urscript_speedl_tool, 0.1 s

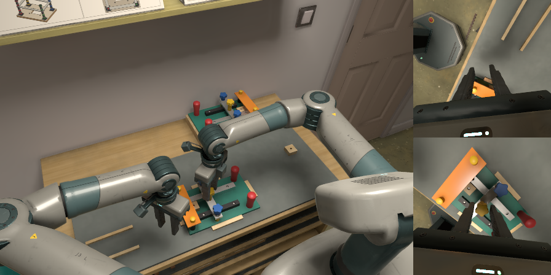R 37 917 626, 0 100 0, 50 0 87, 40. L -90 892 481, 0 100 0, -87 0 50, 38. Base. Camera 1014, 2 72 69, 100 -3 0

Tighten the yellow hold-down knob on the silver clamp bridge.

speedl(in_tool([0.000, 0.000, 0.000, -0.01, 0.00, -2.14]), a=5) # right
rq_move(175) # right
speedl(in_tool([0.000, 0.000, 0.000, 0.00, 0.00, 0.00]), a=5) # left
rq_move(179) # left
set_base([0.000, 0.000, 0.00])
